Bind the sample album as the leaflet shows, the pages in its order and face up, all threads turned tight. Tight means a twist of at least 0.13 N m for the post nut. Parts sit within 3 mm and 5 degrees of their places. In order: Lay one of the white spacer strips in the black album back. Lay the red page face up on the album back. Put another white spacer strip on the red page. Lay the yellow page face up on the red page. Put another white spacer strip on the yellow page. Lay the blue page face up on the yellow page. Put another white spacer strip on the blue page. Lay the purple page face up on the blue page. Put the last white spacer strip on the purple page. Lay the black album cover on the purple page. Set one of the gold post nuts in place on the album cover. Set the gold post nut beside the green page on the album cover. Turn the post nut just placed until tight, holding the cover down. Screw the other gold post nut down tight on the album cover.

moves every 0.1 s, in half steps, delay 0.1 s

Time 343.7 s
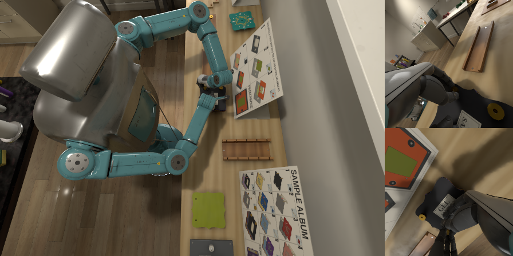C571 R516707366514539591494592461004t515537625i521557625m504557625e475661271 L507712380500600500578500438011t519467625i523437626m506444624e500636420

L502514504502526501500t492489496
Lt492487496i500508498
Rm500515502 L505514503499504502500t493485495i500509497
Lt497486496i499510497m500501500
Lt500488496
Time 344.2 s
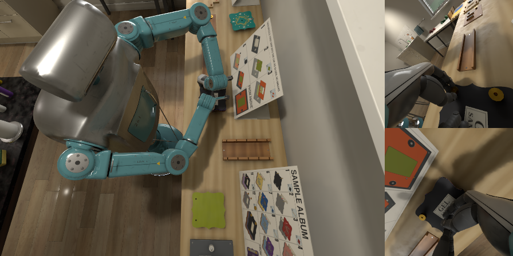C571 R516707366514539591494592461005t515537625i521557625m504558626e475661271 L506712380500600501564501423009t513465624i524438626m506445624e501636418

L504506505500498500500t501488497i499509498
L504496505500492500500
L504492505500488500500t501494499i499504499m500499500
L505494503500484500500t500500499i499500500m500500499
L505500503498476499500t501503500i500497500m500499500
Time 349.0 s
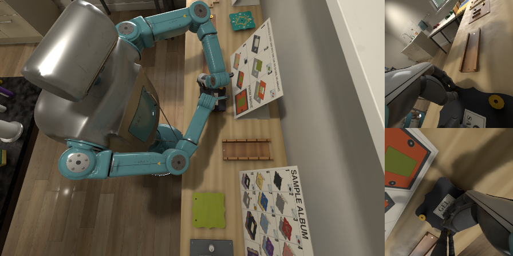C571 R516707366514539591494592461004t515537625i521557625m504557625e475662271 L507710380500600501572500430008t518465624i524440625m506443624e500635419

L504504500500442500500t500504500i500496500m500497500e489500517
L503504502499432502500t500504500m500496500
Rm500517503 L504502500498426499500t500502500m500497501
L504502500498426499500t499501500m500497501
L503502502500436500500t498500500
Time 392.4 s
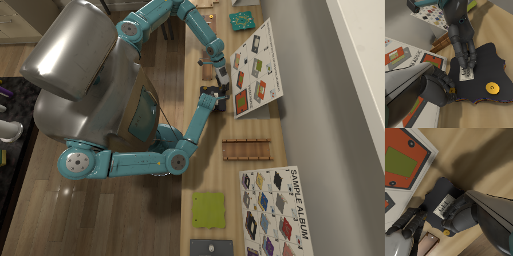C571 R517707366514539591494592461006t515537624i521557625m504558626e475661271 L530712380501600501454500589011t514467624i524440625m506441626e473635447

L501500498499588502500
Rm500515502 L501500498499600502500
L501500498500608500500e566516438
L500500500500610500500
L500500500502610501500
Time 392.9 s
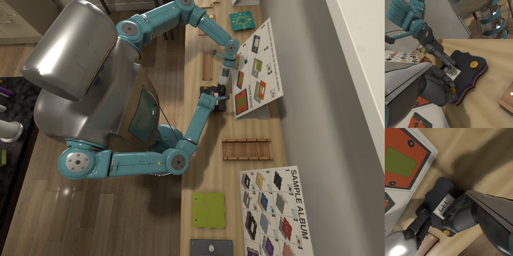C571 R517707366514539591494592461005t515537624i521557625m504557625e475661271 L530712380501600500535500594011t514467624i524440625m506441626e486640436

L500500500502610501500
L500500500502612501500e549500422
L500500500503612499500
Rm500516503 L500500500503608499500t502485495i499507498m500507497
L500500500503594499500t501494498i500502499m500502499e522490457
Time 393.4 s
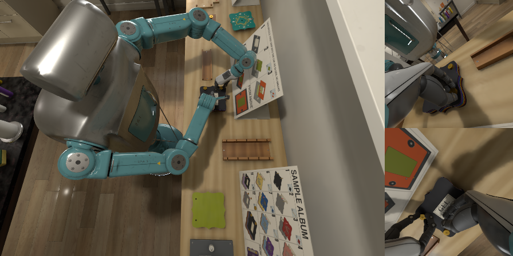C571 R517707366514539591493592461005t515537624i521557625m504556625e475661271 L530712380500600499598500521011t515467624i524441625m506441625e500642417

L502500501503572499500t499500500i500499500m500499500
Rm500517503 L502500501503522499500t499500500m500498500
L501502503503468499500t499501500i499498500m500497500
Rm499517503 L502504504500424500500t499501499i500498500m500497500
L502504504500400500500t500502499i500496500m500496500e476504549
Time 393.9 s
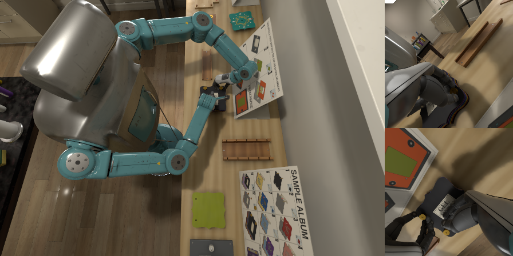C571 R516707366514539591494592461005t515537624i521557625m504557625e475661271 L530711379500600500599500483016t515470625i524439625m506440625e502641412

L503502502500392500500t500502499i500498500
L502502501500390500500t500502500
L502502501498388499500t500501500e448492581
L503502502498388499500t500499500m500499500
L503502502498390499500t501499500
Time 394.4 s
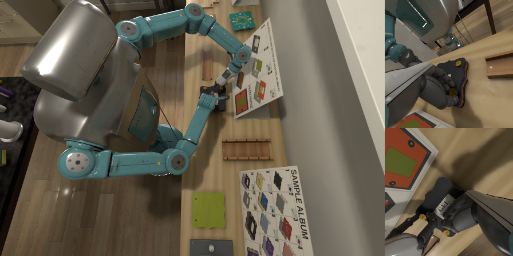C571 R517707366514539591494592461005t515537624i521557625m504557625e475661271 L530712379500600501571499571022t514473624i523436625m506436625e493641428

L502502501500390500500i500499500
L502500501498396499500
L502502501498402499500t500499500
Rm500517503 L502502501498412499500
L502500501498426499500
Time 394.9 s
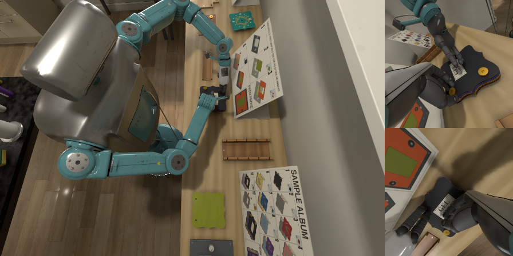C571 R517707366514539591494592461005t515537624i521557625m504557625e475661271 L530712380500600501482499598022t515472624i523435625m506435625e477637444

L501502498498434499500
L501502498498436499500
L501502498498436499500e483510508
L503502499500434500500e482528505
L503502499500430500500i500501500m500502500
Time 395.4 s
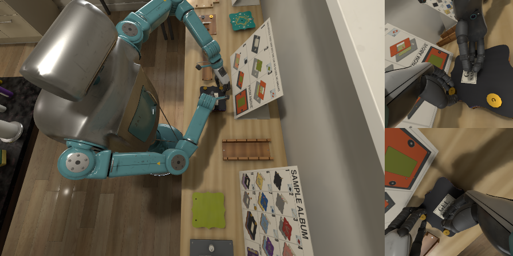C571 R516707366514539591494592461005t515537624i521557625m504557625e475661271 L529712380500600501428499569021t515471624i523435625m506435625e471636448

L504500500498430499500t500496500i500505500m500505500
L506500502499434497500
L504500500498454499500i500505500m500503500
Lt500501500i500505500m500499499
L502502501500496500500t501496499i500502499m500504498
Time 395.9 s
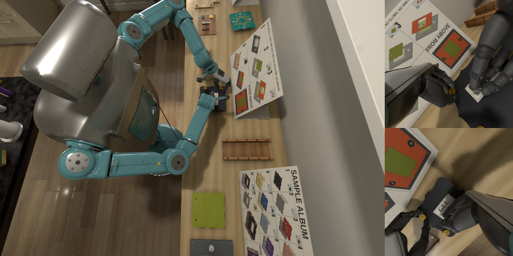C571 R516707366514539591494592461005t515537624i521557625m504557625e475661271 L530711380500600500402500520015t515469624i524439626m506438626e471643446

Rm499517503 Lt501489497i499504498m500507497
Lt501492498i499503498m500505499
Lt501492498i499504499m500504499
Rm499516503 Lt501490497i499505498m500505498
L502504501i499506498m500506498
Lt501490497
hold
L502504501t501489496
Lt501487496i499507498m500507497
Lt501486495
Rm500515502 L502504501500510500500t501485495i498508497m500508496
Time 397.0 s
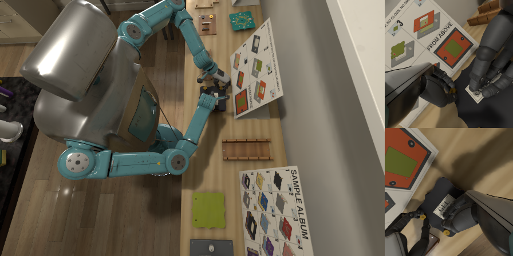C571 R517707366514539591494592461005t515537624i521557625m504557626e475661271 L529711380501600500402501518011t515467623i524440625m506440625e471643446

L502504501502536501500
L502504501501558503500
L502504501499566502500
L502506501499566502500e504470505
L501504503500566500500
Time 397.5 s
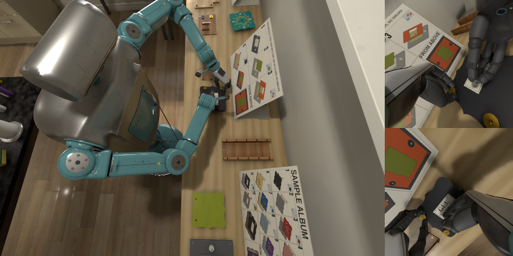C571 R517707366514539591494592461005t515537624i521557625m504557625e475661271 L530711380500600500414500551011t515466623i524440625m507439625e469639448

L501504503500564500500
L502506501500564500500
L502504501500564500500
L502504501502570501500
L502506501501580503500e540514471
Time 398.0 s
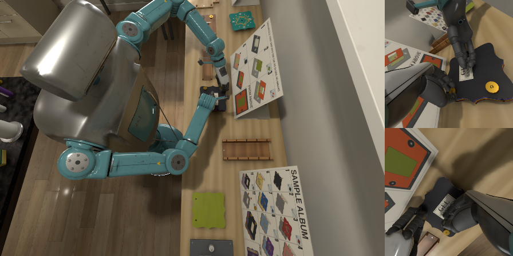C571 R516707366514539591494592461005t515537624i521557625m504557625e475661271 L530711380501600501456500590011t515466623i524440625m507439625e473636447

L502504501499590502500
L502504501499602502500
Rm499516503 L500504500502608501500
L500504500502610501500e566518426
L500504500502612501500
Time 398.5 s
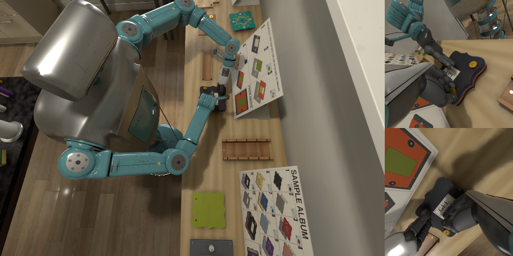C571 R517707366514539591494592461005t515537624i521557625m504557625e475661271 L530711380501600500538500593011t515466623i524441625m507439625e485641436

Rm500516503 L500504500502612501500e559506419
L500504500503612502500e553494420
L500504500503612502500
Rm500516503 L500504500503608502500t502489497i499505499m499505498
L500504500504592500500t500497499i500501500m500501500e522492457
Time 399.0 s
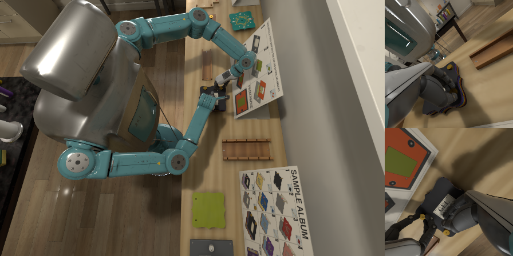C571 R517707366514539591494592461005t515537624i521557625m504557625e475661271 L530711380501600499598500517011t515467624i523441625m507440624e500642417

L500504500503564499500t499500500i500499500m500499500
L502504501502510501500t499501500i500499500m501498500
L501504503502458501500t499501500i500498500m500497500
L501504503502418501500
L502502501500398500500e475504550
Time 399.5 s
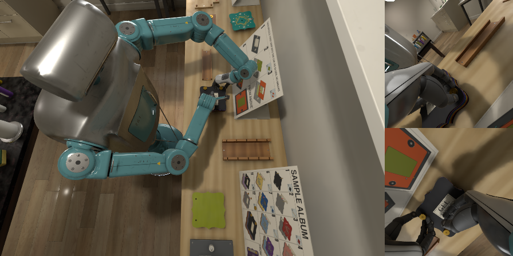C571 R516707366514539591494592461005t515537624i521557625m504557626e475661271 L529712380500600500599500486016t515470624i524439625m507439624e502641412

L503502502500392500500t500499499
Rm499515502 L502502504500390500500
L502502504500388500500t501498499e445494579
L502502501498388499500
L503502499498390499500
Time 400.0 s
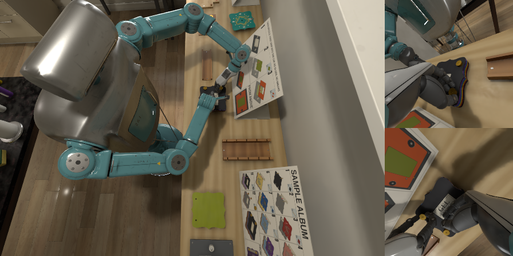C571 R517707366514539591494592461005t515537624i521557625m504557625e475661271 L529712380500600501567499574017t515470623i524439625m506437625e492642429

L502502501497392501500
L502502501498398499500i500499500e443474556
L503502502500404500500
L503502502498416499500
L502502501498428499500
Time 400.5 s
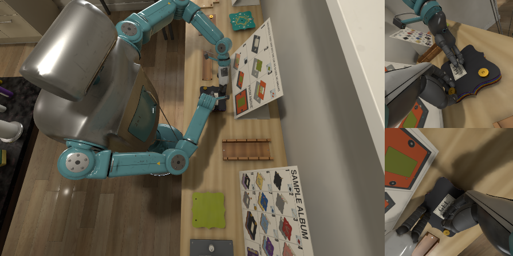C571 R517707366514539591494592461005t515537624i521557625m504556625e475661271 L530712380500600502479498598017t515470623i524438625m506437625e477636445

Rm500516503 L500502500498436499500
L501502498497436501500i499500499
L500502500499434502500e481518507
L503502499500432500500m501501499e483532504
Rm500517503 L503502502501430498500t500501501i500496501m500499500
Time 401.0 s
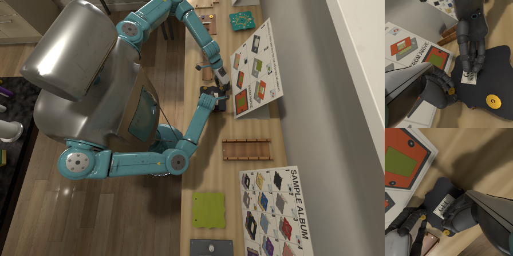C571 R516707366514539591494592461005t515537624i521557625m504557625e475661271 L529712380499600501426499568017t515469623i523438624m506436625e471636448

L506502502499430497500t500499501e501534491
L506500502498436499500t500498501i501497501
L504500500498460499500t500497501
Rm499516503 Lt500496500
Lt500499500
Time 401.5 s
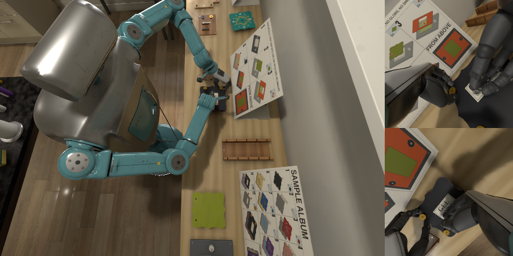C571 R516707366514539591494592461005t515537624i521557625m504557625e475661271 L530712380500600500402501519019t515469624i524434625m506435625e471643447

Lt501494498i499503499m500502499
Lt501487495i499506498m500505498
Lt502483494i499508498m500508498
hold
L504498500t502485495i499506499
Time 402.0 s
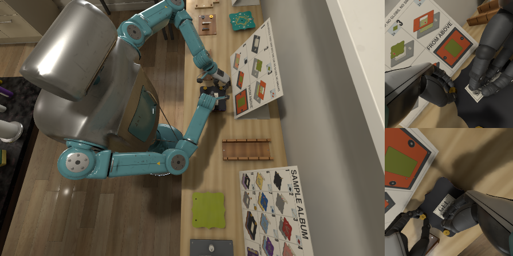C571 R517707366514539591494592461005t515537624i521557625m504557625e475661271 L529712380501600500402500519012t515465623i523437624m507438624e471643446

L504492500t501488496i499504499m500504498
L504482500t500496499i500501499m500501499
L503478499t499504501i500498500m500498500
L501474498t499511502i501494501m500495501
L502474501t500512502i501494501m500494501
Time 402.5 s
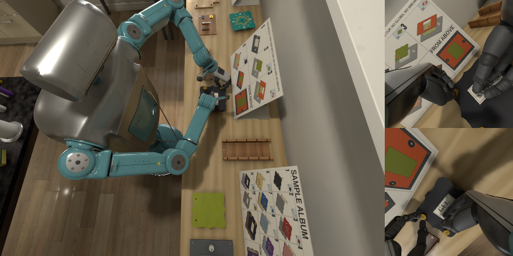C571 R517707366514539591494592461005t515537624i521557625m504557625e475661271 L529707380501600500402501519008t515462623i523439624m507439624e471642447

L502480501m500495501
L503488502t500505501i500498501
Li500499501
L503500499t500502500
Rm500516502
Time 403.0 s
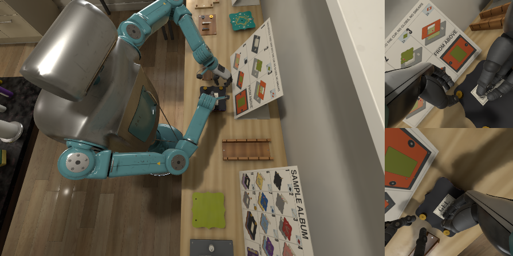C571 R517707366514539591494592461005t515537624i521557625m504557625e475661271 L529703380501600500402501519025t515473624i524433625m507433625e470640448

hold
hold
L503508499
L504514498t500499500
L504520498
Rm500517504 L503524499
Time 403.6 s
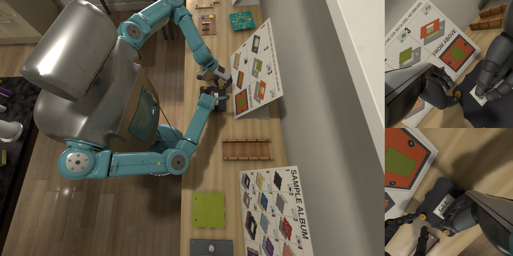C571 R516707366514539591494592461005t515537624i521557625m504556625e475661271 L530705379501600500402501519025t515473624i524433625m507433625e471641447

L503526499
L503524499
L503520499
L503516499
Rm499516502 L502512501
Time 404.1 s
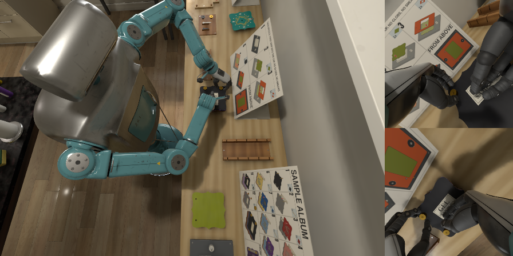C571 R516707366514539591494592461005t515537624i521557625m504557626e475661271 L530710379501600500402501519025t515473624i524433625m507433625e471644446

hold
L503504502
Rm499516503
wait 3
L502504501
Rm500516503
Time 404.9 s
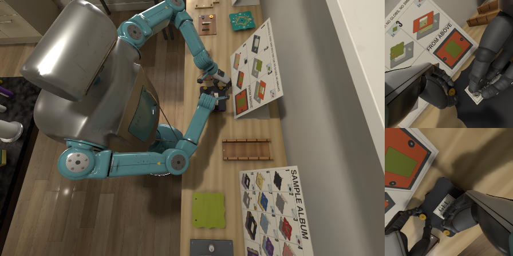C571 R517707366514539591494592461005t515536624i521557625m504557626e475661271 L530711379501600500402501519025t515473624i524433625m507433625e471644446

L502506501
Rm500516502
hold
Rm500515502
hold
Lt500501501
L502502501
Rm499517503
L503502499t500501500
Lt500497500i500503500m500502501
Rm499517504 Lt500494500i500505500m500504501
Li500505500m500505500
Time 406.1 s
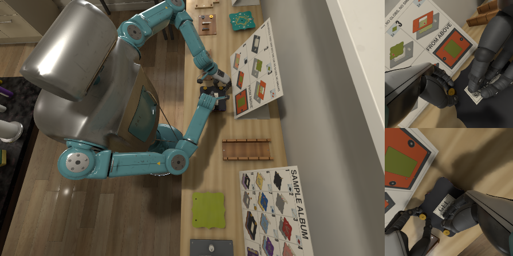C571 R517707366514539591494592461005t515537624i521557625m504556625e475661271 L530712379501600500402501519024t515473625i524433625m507433625e471644446

Lt500494500i500506500m500506500
Lt500498500i500505500m500506500
Lt500499499i500506500m500501499
Rm500515502 Li500506500
Li500506500
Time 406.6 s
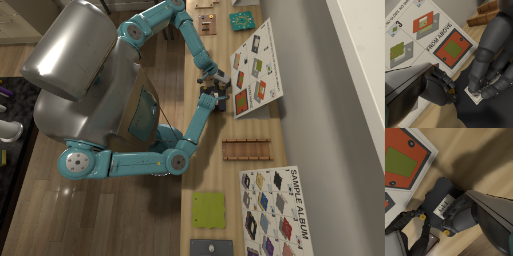C571 R517707366514539591494592461006t515536624i521557625m504558626e475661271 L530712379501600500402501519014t515469625i524442626m507438626e471644446

Lt500493499i499502499m500504499
Rm500515502 Lt501486497i498504498m499508498
Lt502481494i498506496m499510497
Lt501485495i499506497m499508497
hold
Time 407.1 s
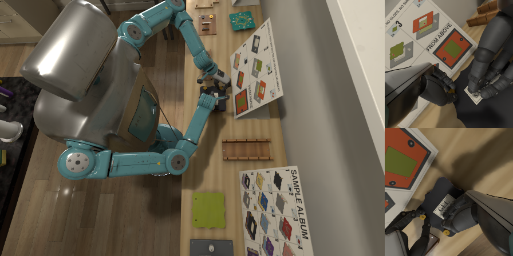C571 R516707366514539591494592461005t515536624i521557625m504557625e475661271 L530712379501600500402501519011t515467625i524443626m506438626e471644446

L503502502
hold
Lt501485496i498506498m500508497
Li498507498m500509497
Rm499516503 Lt501484495
L503502502502512501500t501481494i498509497m499510496
L503502502502538501500t501481493
Rm499517503 L503504502499560502500
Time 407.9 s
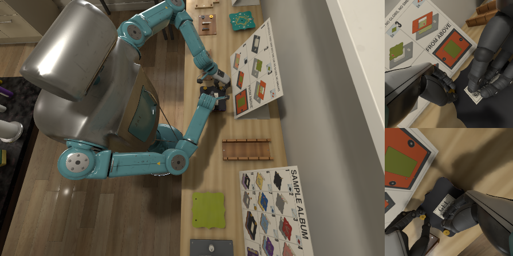C571 R517707366514539591494592461005t515536624i521557625m504557625e475661271 L530712379500600500402500522011t516467625i524444625m506439626e471644446

L502504501499568502500m500509496e498464511
L503502502500568500500e508460505
L505502503500566500500
L505502503500564500500t497483494
Rm500517503 L506502502500564500500
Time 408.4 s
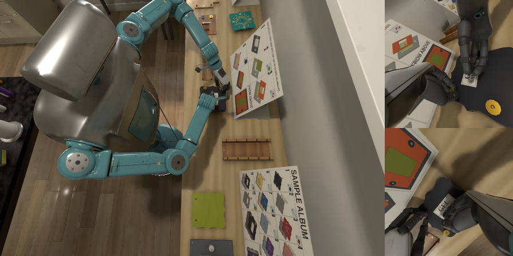C571 R517707366514539591494592461005t515536624i521557625m504557625e475661271 L529712379500600501430499571008t518466624i524445625m506440625e471636448

L506502502500564500500
L507502500500572500500
L507502500499584502500t495483494i498507497
L508502498497594501500
L508502498497602501500e563520443
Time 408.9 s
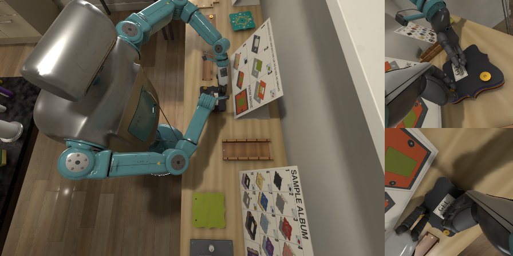C571 R516707366514539591494592461005t515536624i521557625m504557625e475661271 L529712380500600502487498599008t518466624i524445625m506440625e477638444

L508502495498608499500
L508502495500612500500
L506502494500612500500
Rm499516503 L505502492500612500500t494483493e561500416
L505502492500612500500e554490418
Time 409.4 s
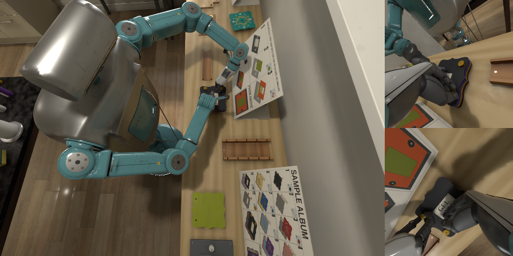C571 R516707366514539591494592461005t515536624i521557625m504557625e475661271 L529712380500600500574499568008t518466624i523445625m506440625e493643427

L504502490500612500500e545490426
L504502490501606503500t496489497i499504499m500505498
L502500489501590503500t499498500i500501500m500501500
L499500490500556500500t500501500i500499500m500499500
L500502493498500499500t499501500i500499499m500498500
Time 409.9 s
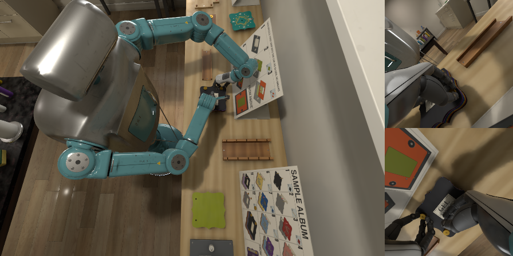C571 R517707366514540591494592461005t515536624i521557625m504557626e475661271 L530712380500600501598500481010t519467624i524444626m506440625e502641411

L500502493499448502500t498502500i499499500m500497500
L500502493499414502500t498502500i499499500m500497500e484504533
L500502496498398499500t497504499i500493499m500496500
L503502499498390499500t496503499i500492499
L502502501499390502500t496503499i500492499e455498574
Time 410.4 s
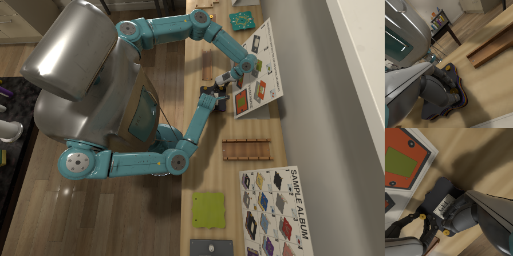C571 R517707366514539591494592461005t515536624i521557625m504557626e475661271 L530712379501600501596499526019t518472625i524440626m506436625e499642418

L502502501499390502500t498501500i500497500
L503502502498390499500t500499500i500500501m501500500
L503502502498390499500i500502501
Rm500515502 L502502501498392499500e436476566
L502504501498400499500
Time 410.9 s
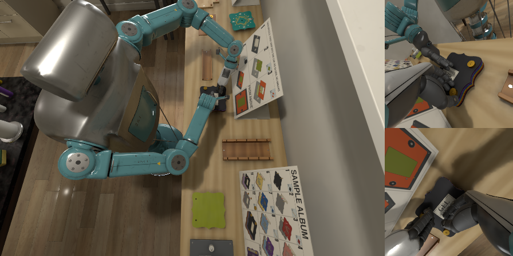C571 R517707366514539591494592461005t515537624i521557625m504557626e475661271 L530712379500600501538499592025t515473624i524433625m506434625e485640437

L501504503498408499500
L502504501498418499500
L500504500498430499500i500499500
L501504498498436499500
L501502498499436502500e482508510
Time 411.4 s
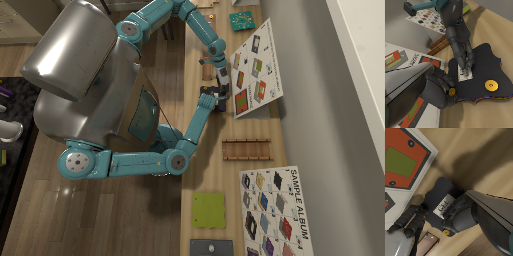C571 R516707366514539591494592461005t515536624i521557625m504556625e475661271 L530712379500600501451499587022t515473624i524435625m507434625e473635447

Rm499516503 L501502498499434502500i500498500e482522505
Rm499517503 L503502502500432500500e486532500
L504502500501432498500
L506502502499432497500
Rm499517504 L506502502499440497500
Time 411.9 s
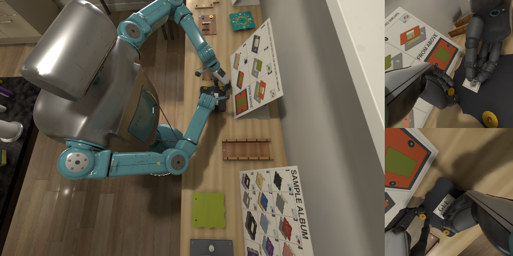C571 R517707366514539591494592461005t515536624i521557625m504556625e475661271 L529712379499600501411499545023t515473624i524434625m507434625e470640448

L504502500498464499500i500501500
hold
hold
Rm500515502 L501500503
L499500502t500498500i500502500m500503500
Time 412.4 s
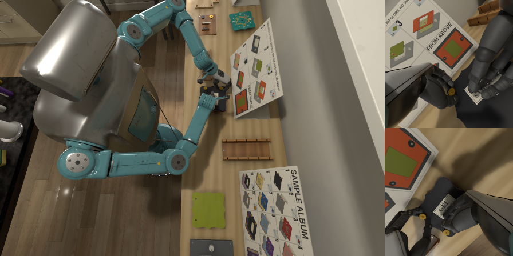C571 R517707366514539591494592461006t515536624i521557625m504558626e475661271 L530712379501600500402501518023t515473624i524434625m507434625e471644446

L499500502t500496500i500504500m500505500
Li500504500m500505500
Lt500496500i500505500m499500500
Lt500497500i500500501m500499499
Lt500497500i500499500
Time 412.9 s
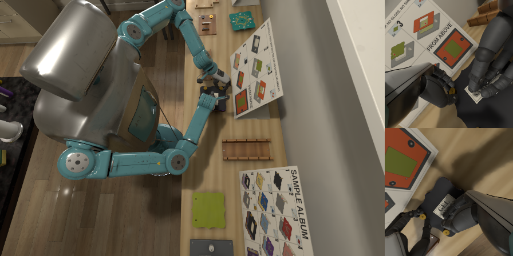C571 R517707366514539591494592461005t515537624i521557625m504557626e475661271 L529711379501600500402501518016t515468624i524438626m506436626e471643446

Lt500498500i500502499m500501499
Rm499515502 Lt501493498i499508498m500506499
Lt501486495i498511497m499510497
Lt502480492i498513496m499512495
Lt502480492
Lt501484494i498508497
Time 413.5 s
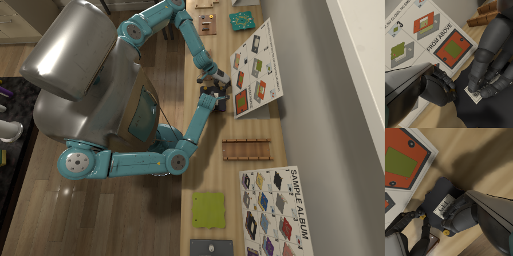C571 R517707366514539591494592461005t515537624i521557625m504556625e475661271 L529711379501600500402501518004t516460622i523445624m506439625e471643446

Rm500516503 Lt501486495i498506498
Lt501485494
L502508504t502484493i498507497m500511495
L502516504502500501500t501486494i499506497m500510496
L502522504502504501500t501488495i499505498m500509496
L502524504502520501500t501489496i499504498m500508497
Rm499516503 L501524506501542503500t501490496
L501526506502564504500
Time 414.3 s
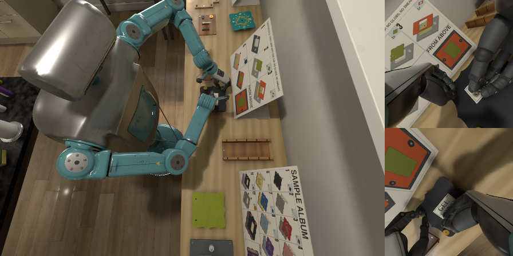C571 R516707366514539591494592461005t515536624i521557625m504557625e475661271 L529711379501600500403501524003t516460622i523446624m505439625e471643447

L500526504502576504500
L501524506501576503500t501488496
Rm499516503 L504524505499570502500t501487495i499505498m500508496
L504524505500566500500t501486495m500509496
L505524503502568501500
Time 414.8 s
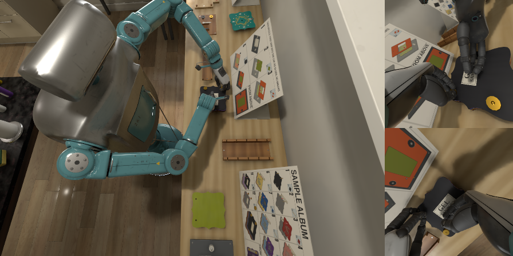C571 R516707366514539591494592461005t515536624i521557625m504557625e475661271 L529711379500600500435500576003t517461622i523446623m505439625e470637448

L505524503502570501500
L506524502500576500500
R502528497 L504524500500584500500
L504524500500588500500
L506524499499590502500e554528445
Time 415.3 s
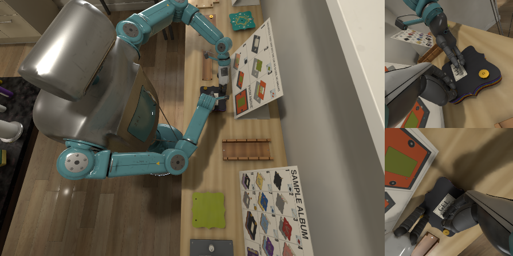C571 R516707366514539591494592461005t515536624i521557625m504557625e475661271 L529711380500600501496499600003t518461622i523445623m505440624e478641443

Rm499516503 L506524499499590502500e559522438
L505524496500590500500e556518434
L503524495500580500500
L503524495499564502500
L503524495499540502500
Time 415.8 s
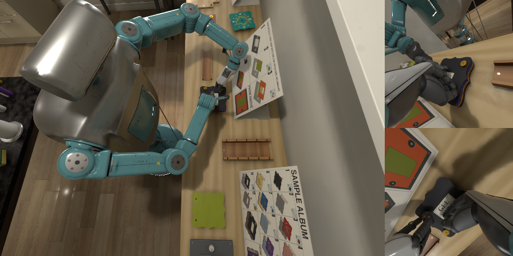C571 R517707366514539591494592461005t515536624i521557625m504557626e475661271 L530711380501600501567499574003t519461622i523445624m505440624e491645429

L503524495499518502500
hold
hold
L503512495500496500500
Rm499515502 L503504495500490500500t498487495m500507497
